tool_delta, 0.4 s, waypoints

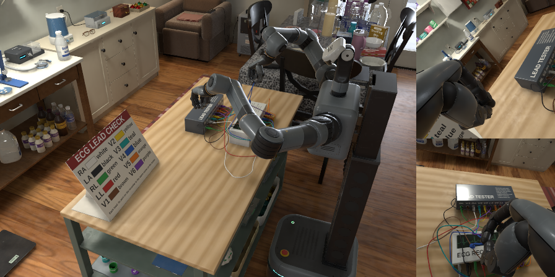R 216 797 1602, -8 93 -35, -58 24 78, 0, tips 15 42 106, 24 47 108, 6 45 64, -14 43 56. L -31 835 1467, -11 98 16, 59 19 -78, 0, tips 14 -41 121, 24 -49 125, 6 -51 125, -13 -52 121. Base. Camera 1129, 0 57 82, 100 0 0

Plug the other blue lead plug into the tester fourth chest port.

R508493502500500500501t505514492i499485488m500500500r500500500 L500500500t500499500i500497500m500502499r500500500 B500500500
